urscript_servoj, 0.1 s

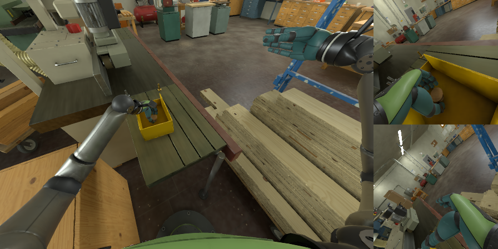R joints 37 59 1 123 65 -60 108, 540 -279 406, 51 85 -11, 84 -52 -11, 96, tips 15 -12 123, 21 106 124, 4 106 125, -13 107 122, -28 104 102. L joints 39 29 -34 103 34 -77 34, 603 134 32, 4 -18 -98, -99 15 -6, 47, tips 15 -17 124, 21 -78 125, 4 -79 125, -12 -80 122, -27 -82 109. Camera 127 -6 517, 64 -5 -76, -8 -100 0
servoj([0.6499, 1.0351, 0.0230, 2.1449, 1.1363, -1.0471, 1.8811]) # right
rq_move(0) # right
set_thumb([0.015, -0.012, 0.123]) # right
set_index([0.021, 0.106, 0.124]) # right
set_middle([0.004, 0.106, 0.125]) # right
set_ring([-0.013, 0.107, 0.122]) # right
set_little([-0.028, 0.104, 0.102]) # right
servoj([0.6788, 0.5074, -0.5967, 1.7922, 0.5975, -1.3472, 0.5891]) # left
rq_move(131) # left
set_thumb([0.015, -0.017, 0.124]) # left
set_index([0.021, -0.078, 0.125]) # left
set_middle([0.004, -0.079, 0.125]) # left
set_ring([-0.012, -0.080, 0.122]) # left
set_little([-0.027, -0.082, 0.109]) # left

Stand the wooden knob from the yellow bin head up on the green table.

rq_move(138) # left
set_thumb([0.015, -0.019, 0.124]) # left
set_index([0.021, -0.075, 0.125]) # left
set_middle([0.004, -0.076, 0.125]) # left
set_ring([-0.012, -0.077, 0.122]) # left
set_little([-0.027, -0.080, 0.109]) # left
